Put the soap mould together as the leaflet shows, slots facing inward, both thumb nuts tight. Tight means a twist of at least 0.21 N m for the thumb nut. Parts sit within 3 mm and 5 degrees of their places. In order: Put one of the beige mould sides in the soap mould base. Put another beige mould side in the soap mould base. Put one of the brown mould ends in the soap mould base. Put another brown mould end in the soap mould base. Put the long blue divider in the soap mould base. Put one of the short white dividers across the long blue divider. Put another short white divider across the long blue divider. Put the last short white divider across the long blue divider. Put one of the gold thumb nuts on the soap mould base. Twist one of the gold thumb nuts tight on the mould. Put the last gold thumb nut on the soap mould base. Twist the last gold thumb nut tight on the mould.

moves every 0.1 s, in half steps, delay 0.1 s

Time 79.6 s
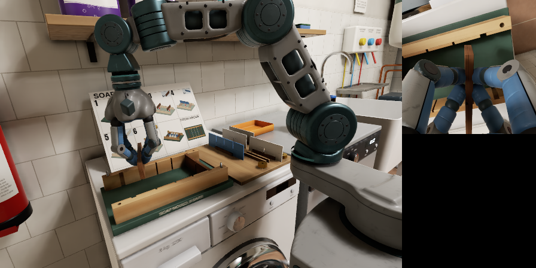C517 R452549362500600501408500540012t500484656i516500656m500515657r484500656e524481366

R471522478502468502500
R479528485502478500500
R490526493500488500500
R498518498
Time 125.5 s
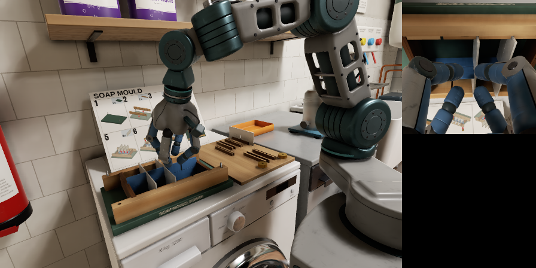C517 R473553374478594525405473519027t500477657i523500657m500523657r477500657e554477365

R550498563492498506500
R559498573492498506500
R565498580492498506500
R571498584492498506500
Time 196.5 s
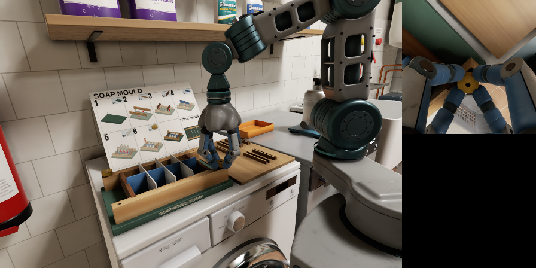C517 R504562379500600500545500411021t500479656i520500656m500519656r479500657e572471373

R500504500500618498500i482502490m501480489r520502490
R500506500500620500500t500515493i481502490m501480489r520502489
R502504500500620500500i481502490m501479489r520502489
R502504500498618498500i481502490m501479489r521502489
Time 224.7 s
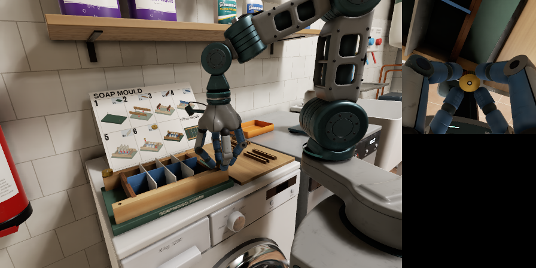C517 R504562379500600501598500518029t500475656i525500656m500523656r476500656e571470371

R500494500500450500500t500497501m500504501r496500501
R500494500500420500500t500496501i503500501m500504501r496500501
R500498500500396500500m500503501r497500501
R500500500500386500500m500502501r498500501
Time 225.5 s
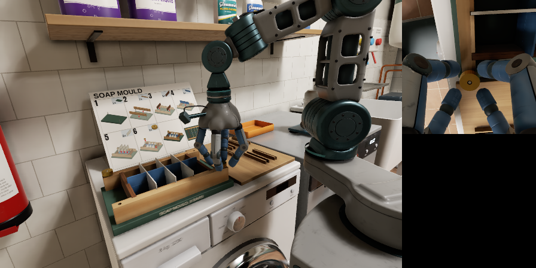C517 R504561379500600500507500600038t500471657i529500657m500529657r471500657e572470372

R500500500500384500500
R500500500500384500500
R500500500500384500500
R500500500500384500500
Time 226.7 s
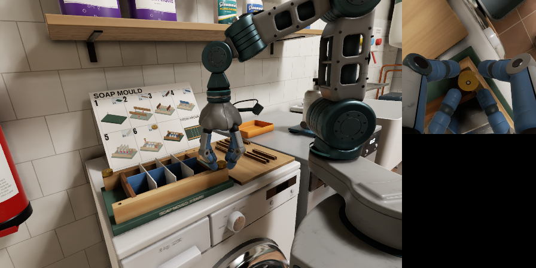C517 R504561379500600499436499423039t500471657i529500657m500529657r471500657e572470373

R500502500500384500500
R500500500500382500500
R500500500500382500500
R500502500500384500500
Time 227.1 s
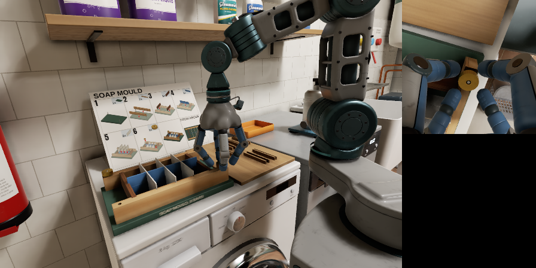C517 R504561379500600499517499402039t500471657i529500657m500529657r471500657e571471373

R500504500500388500500
R500504500500408502500
R500504500500434502500
R500502500502464500500
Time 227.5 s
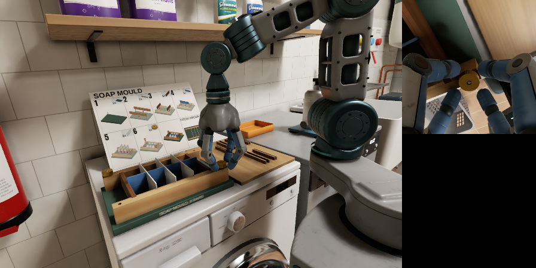C517 R504562379500600500586500449039t500471657i529500657m500529657r471500657e571471373

R500500500
hold
hold
Rt500504500i495500500m500495500r504500500
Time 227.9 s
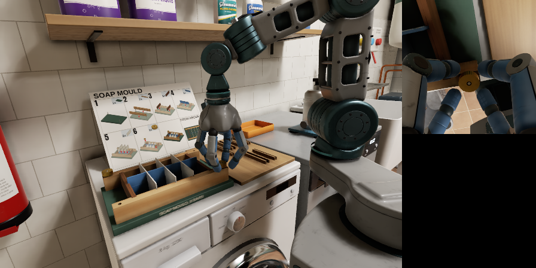C517 R504562379501600500591500458039t500471657i529500657m500529657r471500657e571471373

hold
Rt500504500r504500500
Rt500505500i495500500m500495500r504500500
Ri495500500m500495500r504500500
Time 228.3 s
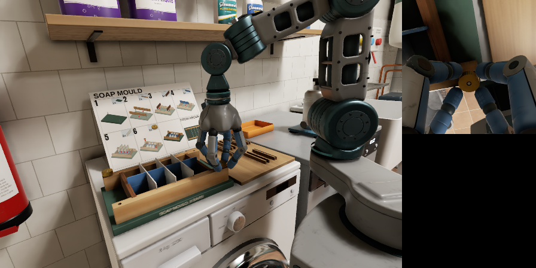C517 R504562379500600501590500457030t500475657i525500657m500525657r475500657e571471373

Rt500504500r504500500
Rt500506497i489500495m500490495r510500495
Rt500512494i482500490m500482490r517500491
R500500500500512500500t500511494m500483491r516500492
R500498500500532500500t500509496i485500493m500486493r513500494
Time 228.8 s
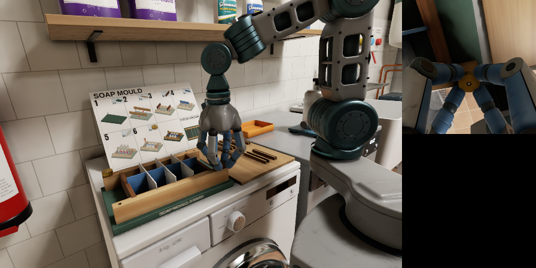C517 R504562379501600501590500457023t500479657i521500657m500521657r479500656e571471373

R500498500500560500500i486500493
R500498500500588500500t500510495i484500492m500485492r514500493
R500498500500604500500t500511494i482500490m500482490r516500491
R500498500500608500500t500513493i479500489m500480489r519500490
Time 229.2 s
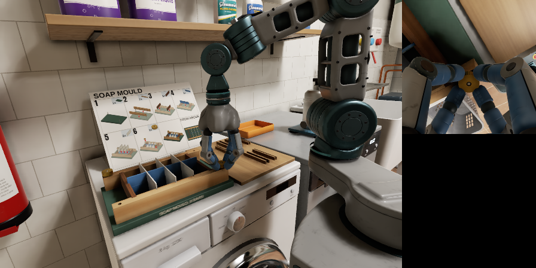C517 R504562379501600500565500424023t500479657i521500657m500520657r479500656e571471373

R500498500500608500500t500514493i478500488m500479488r520500489
R502498500500608500500t500515492i476500486m500477487r522500488e504504506
R502498500500608500500i475500485m500476486r523500487
R502498500500608502500t500516492
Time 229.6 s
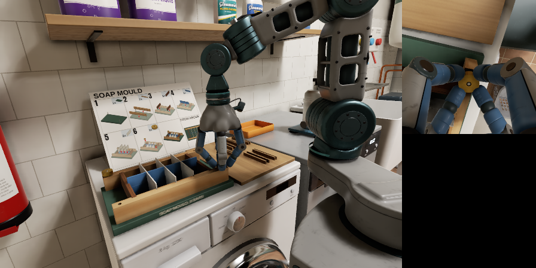C517 R504562379500600500480500402022t500479656i521500656m500520656r480500656e571471373

R500498500500608500500
R502498500500610500500i475500485m500475485r524500486
R502498500500610500500
R502498500500608500500
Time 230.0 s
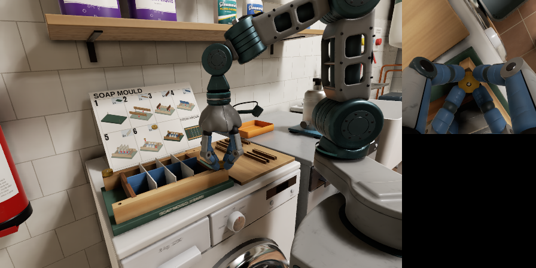C517 R504563379500600500415500447022t500479656i520500656m500520656r480500656e571471373

R502498500498608500500
R502498500498608500500
R502498498500608500500
R500496498500608500500
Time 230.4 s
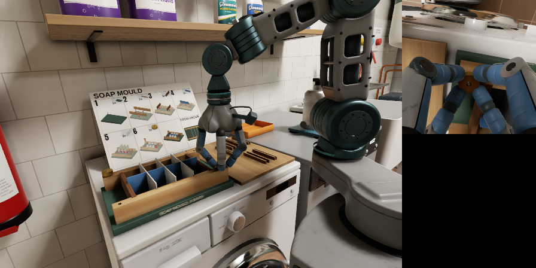C517 R504563379499600500403499525022t500479656i520500656m500520656r480500656e572471373

R500496498500608500500
R502498498498608500500
R502498498498608500500
R500496500500608500500
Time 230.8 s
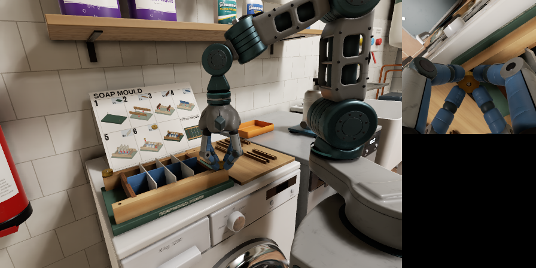C517 R504563379500600500442500582022t500479656i520500656m500520656r480500656e571471373

R500496500500598500500
R500498500500576500500
R500498500500550500500
hold
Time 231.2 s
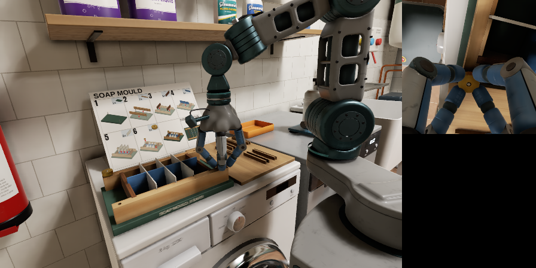C517 R504563379500600500511500599021t500480656i520500656m500520656r480500656e571471372

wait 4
R500496500500504500500
hold
hold
Rt500508497i487500494m500487494r512500494
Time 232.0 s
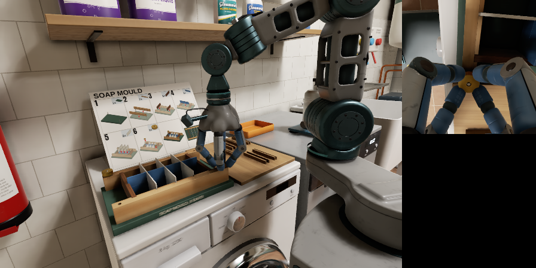C517 R504562379500600500516500599022t500479656i520500656m500520656r479500656e571471372

Rt500501500i501500500m500501500r501500500
Rt500498500i502500500m500502500r498500500
Rt500496500i504500500m500504500r496500500
R500498500t500496499i503500499m500503499r496500499
hold
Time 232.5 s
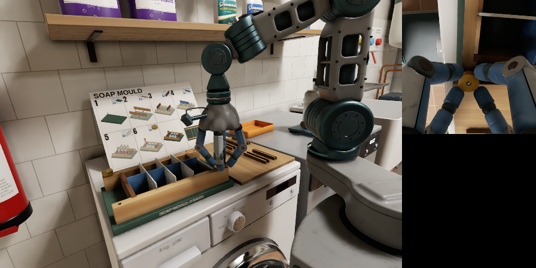C517 R504562379500600500517500598029t500475656i524500656m500524657r476500656e571470372

Rt500498500i503500500m500503500r497500500
Rt500498501i503500501m500504501r497500501
R500494500t500498501i503500501
R500484500t500498501r498500501
R502468500500500502500t500498501i502500501
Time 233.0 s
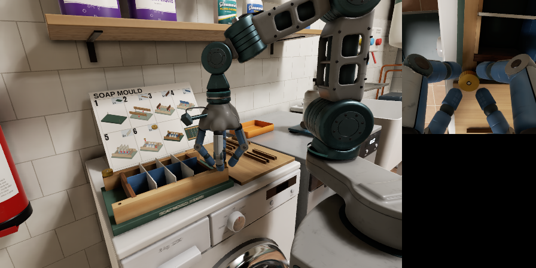C517 R504561379500600500517500598036t500473657i527500657m500528657r472500657e572470372

R508450500500500504500
R524436497501500512500
R550430495502500526500
R566430494504500536500e654518499
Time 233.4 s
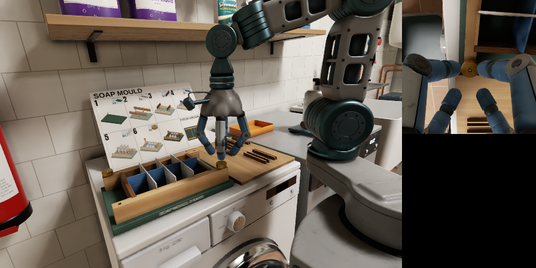C517 R507550379493600501517500598038t500471658i529500657m500528657r472500657e588472371

R568432494504500538500e652530499
R550444495502500528500
R522462497501500512500
R506478498500500502500
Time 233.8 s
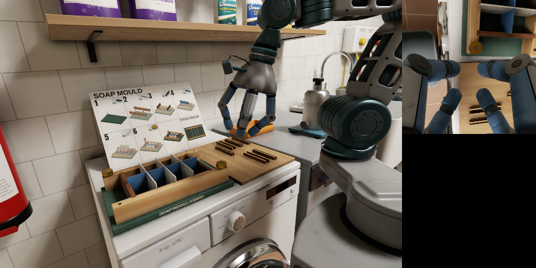C517 R519536378469595504517502598038t500471658i529500658m500528657r472500657e611477371

hold
R500498500
hold
hold
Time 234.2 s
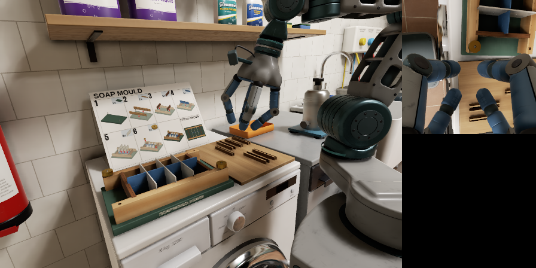C517 R519534377469595504517502598038t500471658i529500658m500528657r472500657e611477371

hold
hold
hold
R500502500
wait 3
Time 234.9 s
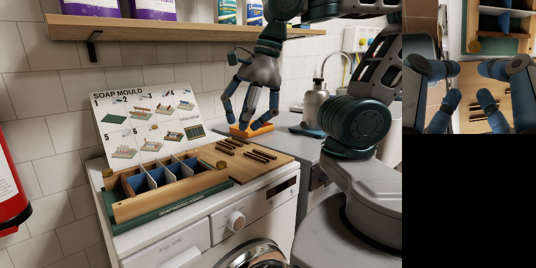C517 R519535378469595504517502598038t500471658i529500658m500528657r472500657e611477371

hold
hold
R498500500
hold
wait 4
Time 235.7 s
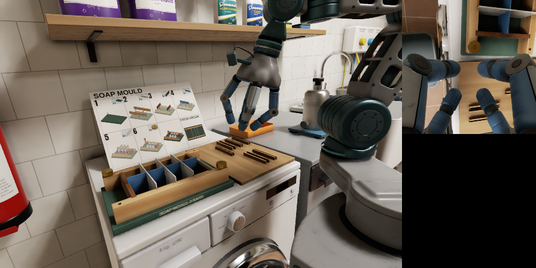C517 R519535378469595504517502598038t500471658i529500658m500528657r472500657e611477371

hold
hold
hold
hold
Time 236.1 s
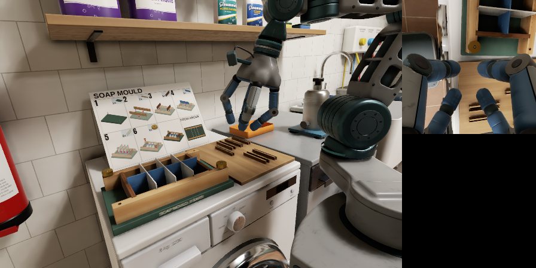C517 R519535378469595504517502598038t500471658i529500658m500528657r472500657e611477371

done
